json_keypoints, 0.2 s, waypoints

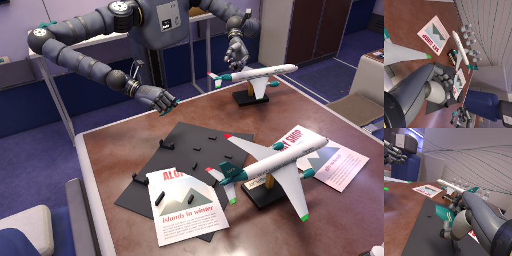R 498 -326 866, 40 44 -80, 88 6 48, 19, tips 17 22 106, 17 67 107, 7 44 68, -10 41 60, -21 41 54. L 560 -85 975, 15 -99 -7, -79 -16 59, 15, tips 15 -32 125, 24 -62 126, 6 -62 125, -10 -40 66, -21 -39 60. Base. Camera 1184 -828 1444, -59 51 -62, 69 72 -7
{"right": {"points": [449.5, -378.8, 962.3, 481.0, -327.5, 856.7, 515.0, -325.0, 875.2], "thumb": [16.6, 22.0, 106.2], "index": [17.2, 67.2, 107.5], "middle": [6.5, 44.2, 68.0], "ring": [-10.1, 41.3, 59.7], "little": [-21.3, 40.6, 54.1]}, "left": {"points": [541.3, 33.2, 983.1, 545.7, -88.0, 985.3, 573.7, -82.2, 964.4], "thumb": [14.5, -31.8, 124.8], "index": [23.5, -62.0, 125.7], "middle": [6.3, -62.4, 125.2], "ring": [-9.7, -40.5, 66.1], "little": [-21.3, -38.6, 60.0]}, "base": [0.0, 0.0, 0.000]}

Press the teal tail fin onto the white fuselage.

{"right": {"points": [460.7, -349.4, 972.9, 504.4, -291.9, 875.4, 535.7, -295.1, 894.4], "thumb": [16.4, 23.5, 105.7], "index": [17.7, 64.2, 106.2], "middle": [6.5, 44.2, 67.6], "ring": [-10.3, 41.4, 59.3], "little": [-21.2, 40.6, 53.5]}, "left": {"points": [571.9, 12.8, 993.6, 576.1, -108.5, 994.0, 606.8, -102.3, 977.5], "thumb": [14.7, -31.8, 124.7], "index": [23.5, -62.1, 125.7], "ring": [-9.8, -40.3, 65.5], "little": [-21.0, -38.6, 60.0]}}
